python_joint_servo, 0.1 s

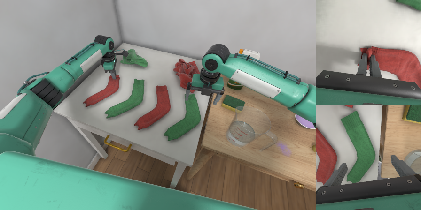R joints 73 27 -77 99 76 -97 69, 571 -80 875, 0 0 -100, 0 -100 0, 110. L joints 61 36 -54 55 61 -90 -65, 739 412 774, 1 0 -100, -97 -24 0, 8. Torso joints 586. Base. Head 12 52. Camera 129 16 1370, 60 13 -79, 21 -98 0
right.servo_j([1.272, 0.479, -1.340, 1.735, 1.319, -1.699, 1.208])
right.gripper.move(0.110)
left.servo_j([1.064, 0.622, -0.945, 0.957, 1.063, -1.565, -1.126])
left.gripper.move(0.008)
torso.move(0.586)
base.move(0.000, 0.000, 0.000)
head.move(0.210, 0.907)

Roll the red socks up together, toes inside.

right.servo_j([1.272, 0.479, -1.340, 1.734, 1.320, -1.699, 1.208])
left.servo_j([1.063, 0.617, -0.946, 0.945, 1.066, -1.569, -1.132])
left.gripper.move(0.005)
